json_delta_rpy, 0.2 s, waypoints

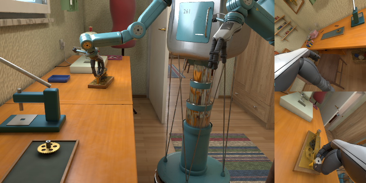R 386 -463 85, 0 0 -100, -95 -31 0, 20, tips 15 29 124, 24 63 125, 6 64 125. L 407 318 269, 0 0 -100, -98 -19 0, 96, tips 15 12 123, 21 -106 124, 4 -106 125. Base. Camera 1175 748 413, -65 -70 -29, -74 67 2

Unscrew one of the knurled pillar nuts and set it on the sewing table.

{"right": {"rotation": {"roll": 0.0, "pitch": 0.0, "yaw": 28.5}, "grip": 0.05, "thumb": {"thumb_x": 1.0, "thumb_y": 9.0, "thumb_z": -2.0}, "index": {"index_x": -1.0, "index_y": -3.0, "index_z": -1.0}, "middle": {"middle_x": 0.0, "middle_y": -4.0, "middle_z": -2.0}}, "left": {"position": {"x": -0.2, "y": -0.1, "z": 0.4}}}
